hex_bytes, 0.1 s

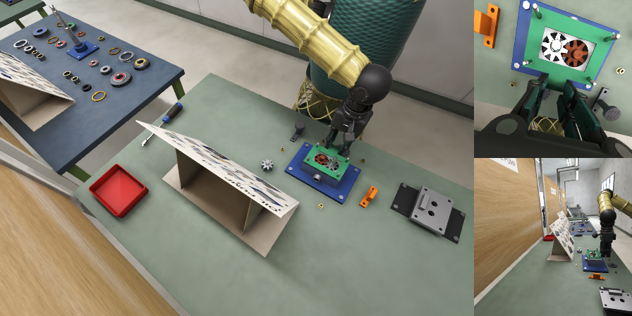R 267 596 403, 0 100 1, -80 0 60, 28. Base. Camera 674, -7 85 52, 100 8 0

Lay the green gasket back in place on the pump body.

7FC800811800800800FFA800800800
